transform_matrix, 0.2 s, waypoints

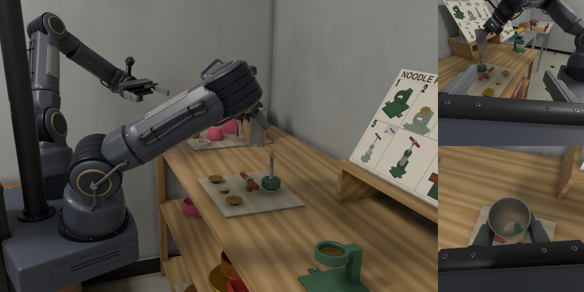R 599 -132 231, 71 -1 -70, -1 -100 0, 49. L 428 215 285, 7 -99 -13, -100 -6 -5, 110. Base. Camera -262 -1044 546, 59 75 -30, 79 -61 0
right matrix: 0.700 -0.009 0.714 0.599 -0.007 -1.000 -0.005 -0.132 0.714 -0.002 -0.700 0.231; gripper: 0.049
left matrix: -0.045 -0.997 0.069 0.428 -0.128 -0.063 -0.990 0.215 0.991 -0.054 -0.125 0.285; gripper: 0.110
base: 0.000 0.000 0.000

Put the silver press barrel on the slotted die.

right matrix: 0.697 -0.105 0.709 0.576 -0.074 -0.995 -0.074 -0.183 0.713 -0.001 -0.701 0.249; gripper: 0.041
left matrix: -0.047 -0.996 0.070 0.428 -0.129 -0.063 -0.990 0.215 0.991 -0.055 -0.126 0.285
